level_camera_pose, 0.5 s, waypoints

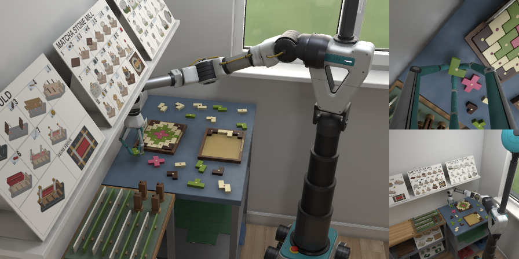R -260 1272 1748, 0 100 0, 100 0 9, 27, tips 0 -20 199, 17 10 199, -17 10 200. Base. Camera 2198, 0 55 83, 100 0 0
R435818687500600500600500509027t500500500i500500500m500500500 B500500500

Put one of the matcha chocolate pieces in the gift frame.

R484817702500600500599500485012t500503499i495497498m504497498
